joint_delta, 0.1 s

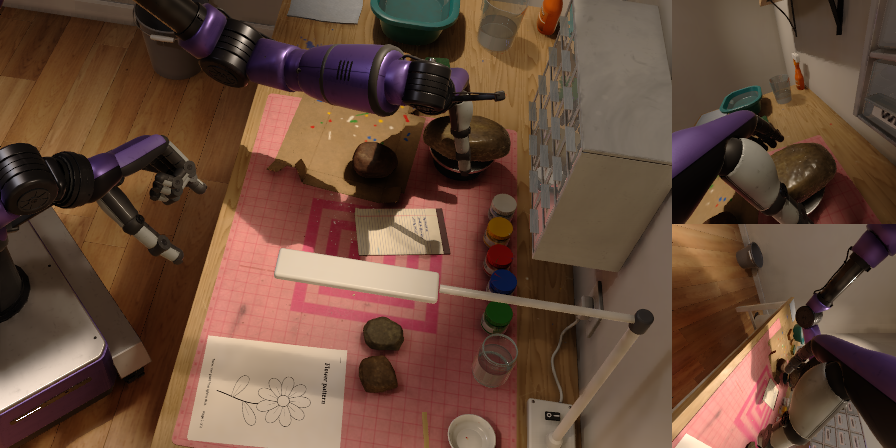R joints 58 3 -71 99 -116 55 113, 576 331 234, 51 49 -71, -70 72 -1, 92, tips 27 1 218, 27 163 219, 11 76 130, -17 71 115, -37 68 104. L joints 27 34 17 75 -21 -105 109, 623 1030 98, 23 26 -94, 76 -65 1, 168, tips 27 19 216, 37 -183 218, 7 -183 220, -22 -184 213, -49 -181 180. Torso joints 524. Camera 1422 -59 1422, -45 41 -79, 60 80 7

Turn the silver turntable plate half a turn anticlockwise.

R500500500501500500500499t500500500i500500500m500500500r500500500l500500500 L509509502528500467471500t500499500i500500501m500500500r500500500l500500500
